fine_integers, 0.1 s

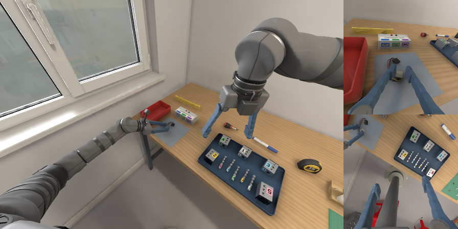R 399 -115 314, 0 0 -100, 15 -99 0, 124. L 645 148 34, 52 -71 -46, -80 -59 1, 27. Camera 103 14 634, 74 13 -66, 17 -99 0
39949,-11473,31434,-31305,-2287,0,12400,64506,14814,3375,20976,-10534,12645,2721

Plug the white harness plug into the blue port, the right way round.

39954,-11487,31432,-31318,-2287,10,12400,64495,15059,3500,20090,-10294,13449,2721
